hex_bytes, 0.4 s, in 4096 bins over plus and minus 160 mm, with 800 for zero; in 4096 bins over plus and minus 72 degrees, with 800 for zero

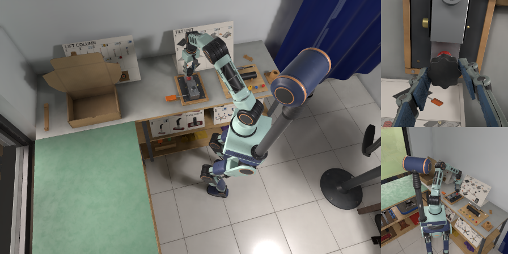R 64 1273 1111, -1 100 2, -82 0 -58, 50. Base. Camera 1392, 5 88 47, 100 -6 0

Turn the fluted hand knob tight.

7FE7FA8018057FE82BB8A800800800
